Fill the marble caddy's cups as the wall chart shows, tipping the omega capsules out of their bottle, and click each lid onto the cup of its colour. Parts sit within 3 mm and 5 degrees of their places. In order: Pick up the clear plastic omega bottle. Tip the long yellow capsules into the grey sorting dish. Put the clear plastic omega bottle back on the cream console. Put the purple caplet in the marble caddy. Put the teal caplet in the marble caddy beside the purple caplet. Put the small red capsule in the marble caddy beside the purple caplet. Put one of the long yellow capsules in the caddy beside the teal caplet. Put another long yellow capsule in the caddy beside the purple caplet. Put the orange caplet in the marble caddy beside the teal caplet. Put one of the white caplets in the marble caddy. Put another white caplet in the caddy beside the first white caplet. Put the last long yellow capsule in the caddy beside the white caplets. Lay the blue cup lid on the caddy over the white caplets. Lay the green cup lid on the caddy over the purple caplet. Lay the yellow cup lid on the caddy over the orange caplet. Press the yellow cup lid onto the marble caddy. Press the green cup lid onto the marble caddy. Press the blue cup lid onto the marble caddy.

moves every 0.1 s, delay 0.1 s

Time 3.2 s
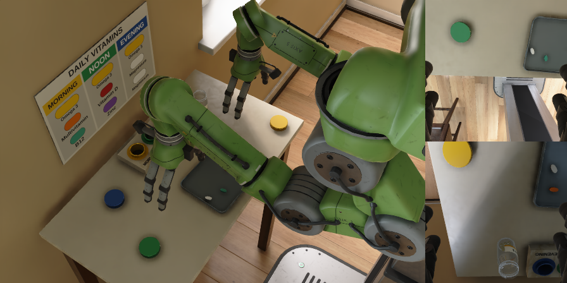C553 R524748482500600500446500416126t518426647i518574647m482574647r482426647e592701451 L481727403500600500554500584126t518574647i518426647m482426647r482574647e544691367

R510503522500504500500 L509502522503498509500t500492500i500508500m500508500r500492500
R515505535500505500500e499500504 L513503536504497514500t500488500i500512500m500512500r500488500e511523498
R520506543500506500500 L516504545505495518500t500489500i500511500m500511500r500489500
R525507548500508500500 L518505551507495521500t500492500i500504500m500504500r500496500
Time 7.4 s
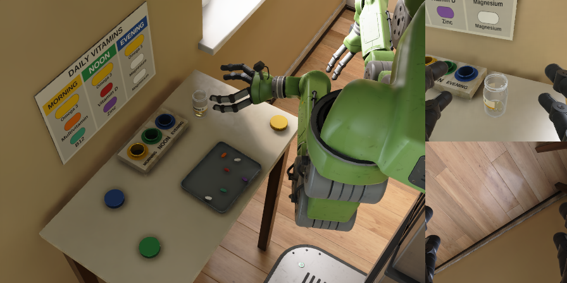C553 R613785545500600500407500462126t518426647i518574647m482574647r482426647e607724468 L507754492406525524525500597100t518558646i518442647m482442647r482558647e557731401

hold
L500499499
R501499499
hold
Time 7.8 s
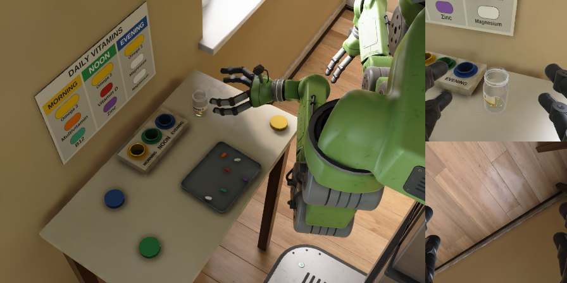C553 R613786545500600500407500462126t518426647i518574647m482574647r482426647e607725468 L507755492406525524525500597100t518558646i518442647m482442647r482558647e557732401

Lt500496501i500501500m500501500
L497507499t500489500i500506500m500506500r500495499
L493517500t500486500i500512500m500512500r500489500
L487528502t500491500i500512500m500512500r500489500
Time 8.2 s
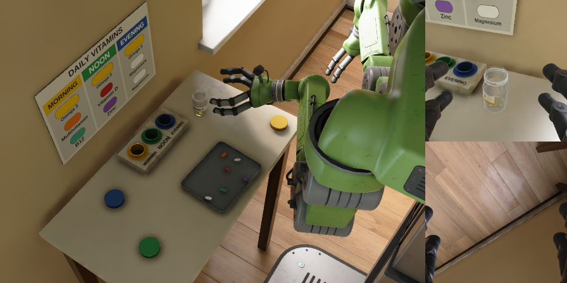C553 R613786545500600500407500462126t518426647i518574647m482574647r482426647e607725468 L506757492406525524525500597090t518551647i518445647m482445647r482555647e556732401

L481536504t500496500i500511500m500511500r500489500
L477535505t500498500i500505500m500505500r500495500
L474529505499501499500t500497500i500504500m500504500r500496500
L476520505t500502500i500508499m500508499r500492499
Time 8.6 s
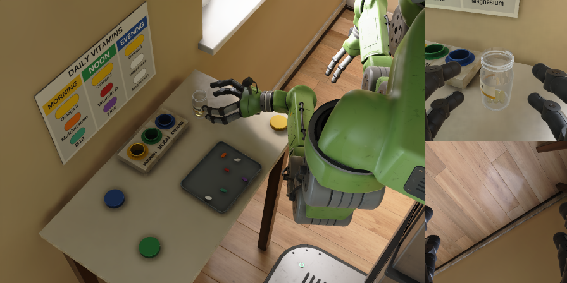C553 R613787545500600500407500462126t518426647i518574647m482574647r482426647e607725468 L498771495406525524524500597072t518544647i518456647m482456647r482544647e553731407

L481512503t500504500i500501500m500501500r500499500
L489505502t500499500r500499500
Lr500502501
Lt500496500r500501500
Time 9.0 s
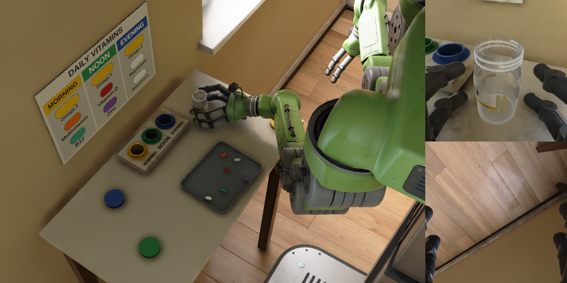C553 R613786545500600500407500462126t518426647i518574647m482574647r482426647e607725468 L491776497406526524525501597070t518545647i518459647m482459647r482541647e551730410

hold
Li500501500m500501500r500499500
Lt500495500i500505500m500505500r500495500
hold
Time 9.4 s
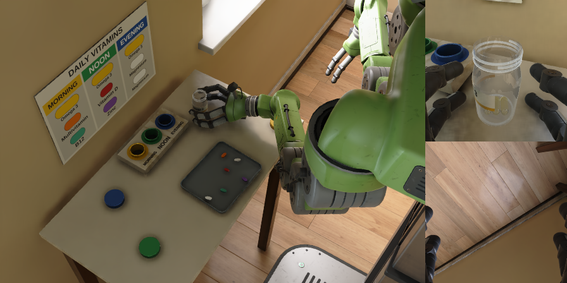C553 R613786545500600500407500462126t518426647i518574647m482574647r482426647e607725468 L491776497407526524525501597068t518542647i518458647m482458647r482541647e551730410

Lt500495500i500505500m500505500r500495500
Lt500495500i500505500m500505500r500495500
Lt500495500i500505500m500505500r500495500
Lt500495500i500505500m500505500r500495500
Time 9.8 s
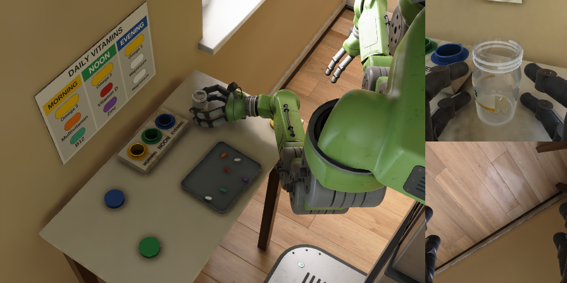C553 R613786545500600500407500462126t518426647i518574647m482574647r482426647e607725468 L491776497407526524525501597054t518535647i518465647m482465647r482535647e551730410

Lt500495500i500505500m500505500r500495500
Lt500495500i500505500m500505500r500495500
Lt500495500i500505500m500505500r500495500
Lt500494500i500505500m500505500r500495500
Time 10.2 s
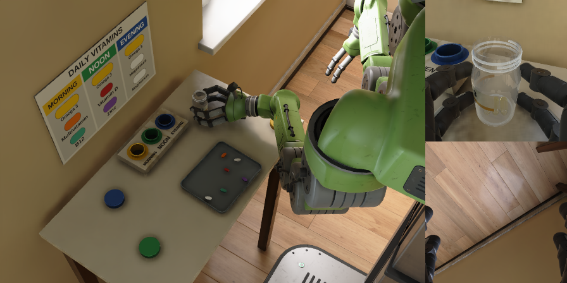C553 R613787545500600500407500462126t518426647i518574647m482574647r482426647e607725468 L491776497407526524525501597042t518529647i518471647m482470647r482530647e551730410

Lt500494500i500505500m500501500r500499500
Lt500498499i500503499m500503499r500497499
Lt500495498i500509497m500510497r500491497
Lt500491497i500514496m500516496r500485496
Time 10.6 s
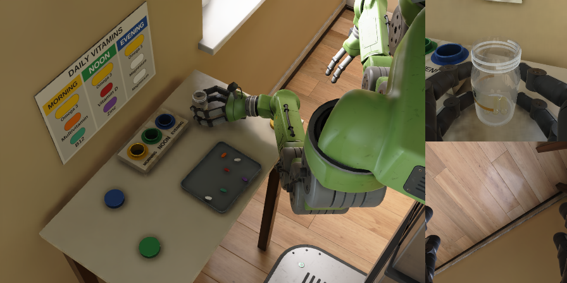C553 R613787545500600500407500462126t518426647i518574647m482574647r482426647e607725468 L491776497407526524525501597039t518527647i518472647m482470647r482529647e551730410

Lt500489497i500515496m500517496r500483496
hold
Lm500516496r500484496
hold
hold
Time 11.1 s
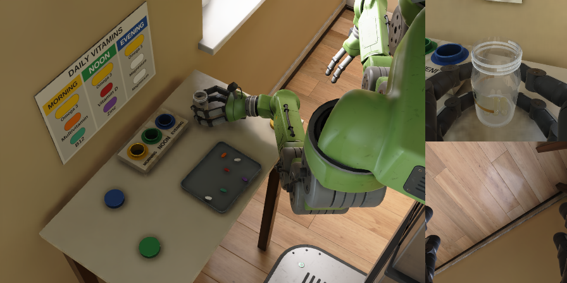C553 R613787545500600500407500462126t518426647i518574647m482574647r482426647e607725468 L491776497407526524525501597035t518525646i518474646m482472646r482528646e551730410

L500493498
L501486496501500499500
L504479489501499494500
L509478478501497488500
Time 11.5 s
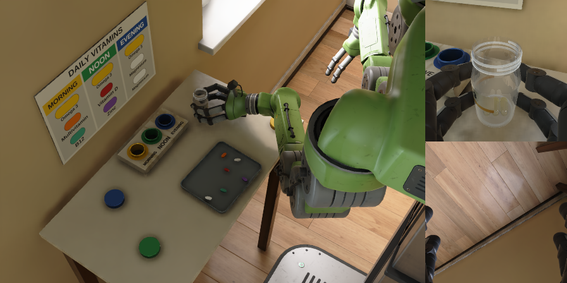C553 R613787545500600499407500462126t518426647i518574647m482574647r482426647e607725468 L492771495407529524525499597035t518525646i518474646m482472646r482528646e551732405

L513482466501495482500
L517490457502494476500
L519497452501492473500
L520501449500490471500
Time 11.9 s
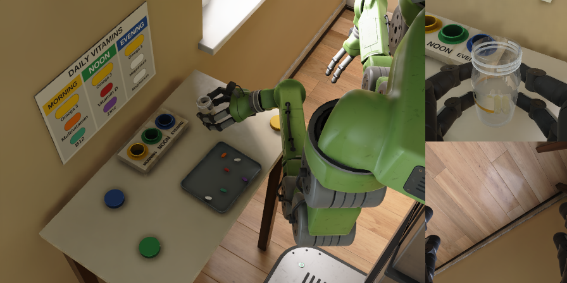C553 R613786545500600500407500462126t518426647i518574647m482574647r482426647e607725468 L499767479420557518516490598035t518525646i518474646m482472646r482528646e551735390

L520503449499489471500
L520503449498488471500
L519503449497487472500
L519503450497487472500
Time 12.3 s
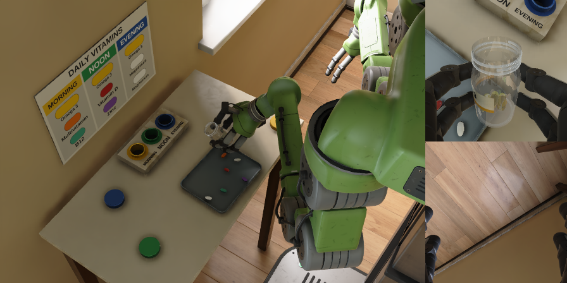C553 R613787545500600500407500462126t518426647i518574647m482574647r482426647e607725468 L507769460443582509499489599035t518525646i518474646m482472646r482528646e550735381

L518504455496488471500
L515505461496489471500
L510506471498492471500
L506507481501495471500
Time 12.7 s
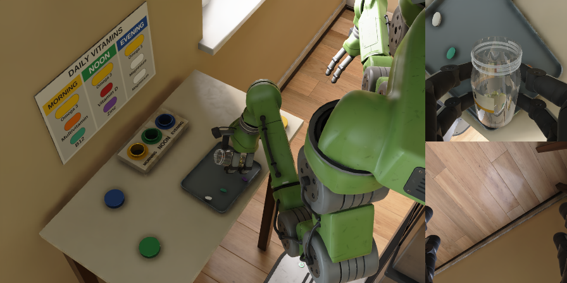C553 R613786545500600500407500462126t518426647i518574647m482574647r482426647e607725468 L515771442484599499480497598035t518525646i518474646m482472646r482528646e549732372

L503508490503497471500
L500507496505499472500
L497503498506500472500
Re500501500 L494498498506500473500e482489509
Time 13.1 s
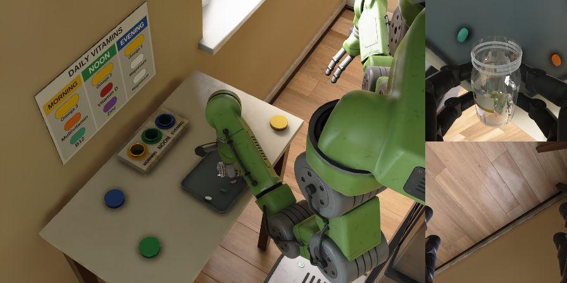C553 R613787545500600500407500462126t518426647i518574647m482574647r482426647e607725468 L517774440525597506477500597035t518525646i518474646m482472646r482528646e544731374

L493496497506499475500
L493496497505499478500
L495497497505500482500
L496496498504500484500
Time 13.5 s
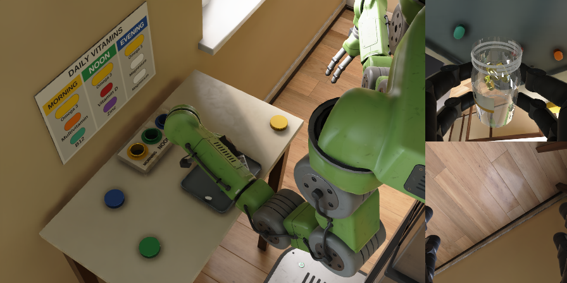C553 R613787545500600500407500462126t518426647i518574647m482574647r482426647e607725468 L515772439555583513477500597035t518525646i518474646m482472646r482528646e536727378

L497496497503500485500
L497496498503500485500
L496497498504500486500
L496498498504500486500
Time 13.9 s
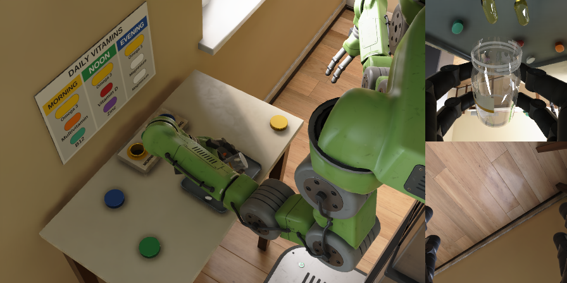C553 R613787545500600500407500462126t518426647i518574647m482574647r482426647e607725468 L514770439572568517477500597035t518525646i518474646m482472646r482528646e529721380

L496497497504500485500
L496498497503500485500
L495498497503500485500
L496499498503500486500
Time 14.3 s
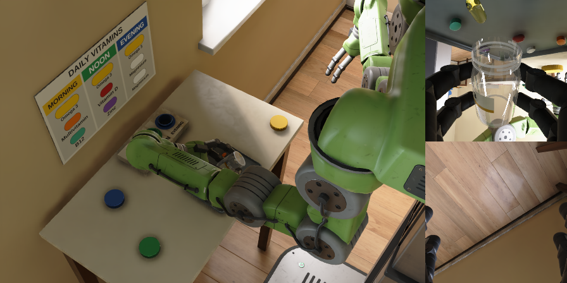C553 R613786545500600500407500462126t518426647i518574647m482574647r482426647e607725468 L512769439583552520477500597035t518525646i518474646m482472646r482528646e522715383

L498499498502500491500
L500499498501500497500
hold
hold
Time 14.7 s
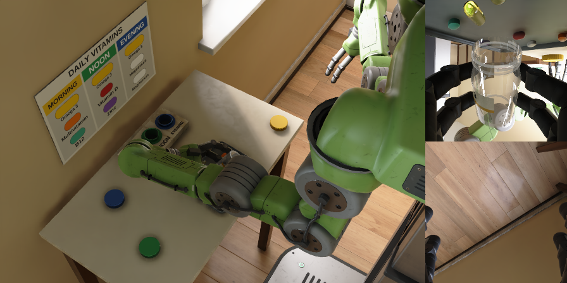C553 R613787545500600500407500462126t518426647i518574647m482574647r482426647e607725468 L512768438588542521477500597035t518525646i518474646m482472646r482528646e516711386

hold
hold
hold
hold
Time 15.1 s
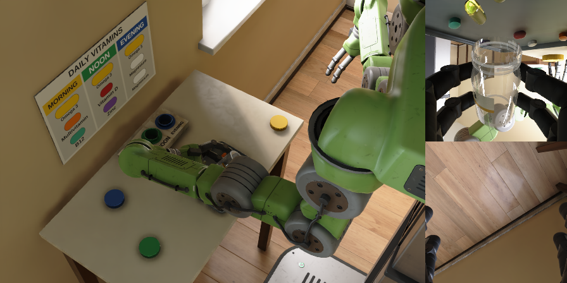C553 R613787545500600500407500462126t518426647i518574647m482574647r482426647e607725468 L512768438588542521477500597035t518525646i518474646m482472646r482528646e516711386

hold
L501500499
hold
hold
hold
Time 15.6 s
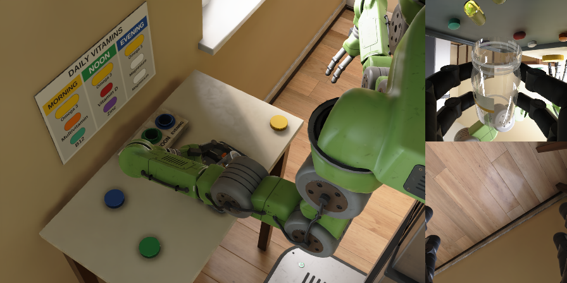C553 R613786545500600500407500462126t518426647i518574647m482574647r482426647e607725468 L512768438588542521477500597035t518525646i518474646m482472646r482528646e516711386

L503498500499500505500
L505497500498500510500
L508496501497500515500
L510495501496500519500
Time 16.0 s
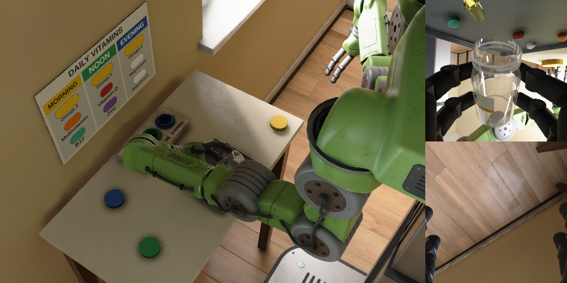C553 R613787545500600500407500462126t518426647i518574647m482574647r482426647e607725468 L513768439582554520477500597035t518525646i518474646m482472646r482528646e522713383

L511494501494500524500
L511495501493500526500
L509497501493500528500
L507498501494500529500
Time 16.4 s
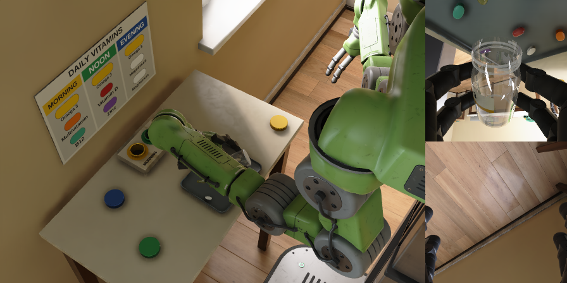C553 R613786545500600500407500462126t518426647i518574647m482574647r482426647e607725468 L517767440561578514477501597035t518525646i518474646m482472646r482528646e533716379

L504500500494500529500
L502501500494500529500
L500502501494501530500
L500502503494501530500
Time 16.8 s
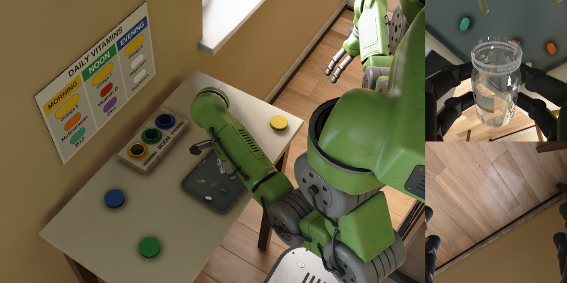C553 R613786545500600500407500462126t518426647i518574647m482574647r482426647e607725468 L517768440517598505477499597035t518525646i518474646m482472646r482528646e546718372

L498502507495502530500
L496502513497503530500
L491501522500506530500
L488500531501508530500
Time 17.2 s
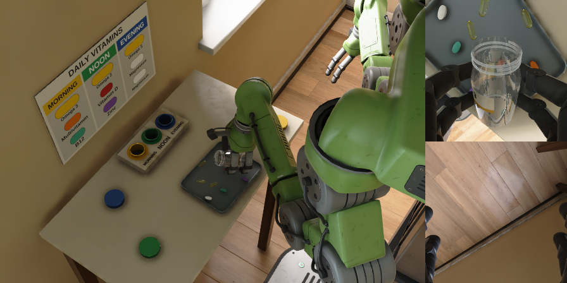C553 R613786545500600500407500462126t518426647i518574647m482574647r482426647e607725468 L514769444479598499481496598035t518525646i518474646m482472646r482528646e549720371

L484499541503511530500
L481498549504513530500
L480498551503513530500
L479498552502512531500
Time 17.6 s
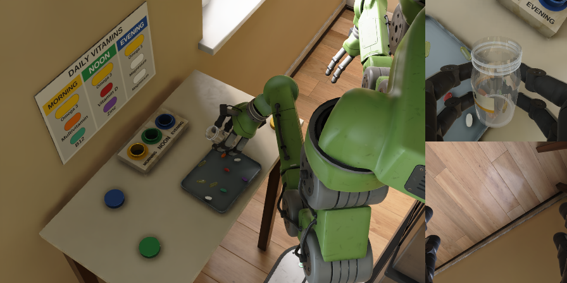C553 R613787545500600500407500462126t518426647i518574647m482574647r482426647e607725468 L504768466436576510503489599035t518525646i518474646m482472646r482528646e550724382

L479499552501511531500
L479500551500510530500
L480504546499509528500
L482509540499507524500
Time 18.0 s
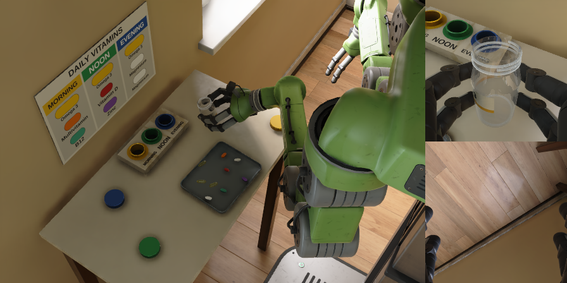C553 R613786545500600500407500462126t518426647i518574647m482574647r482426647e607725468 L495767487412543520520495598035t518525646i518474646m482472646r482528646e551726399

L487516528499505518500
L491520517500503512500
L495520506
L497514500
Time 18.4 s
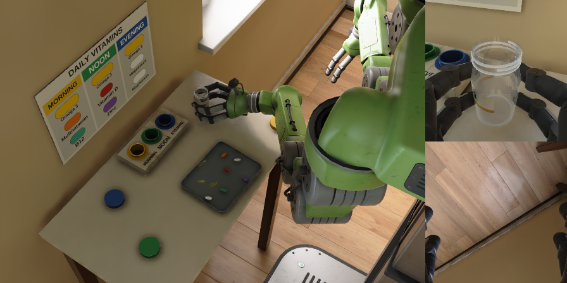C553 R613787545500600500407500462126t518426647i518574647m482574647r482426647e607725468 L491774497406526524525500597035t518525646i518474646m482472646r482528646e551724412

L498507497500500500500
hold
hold
hold
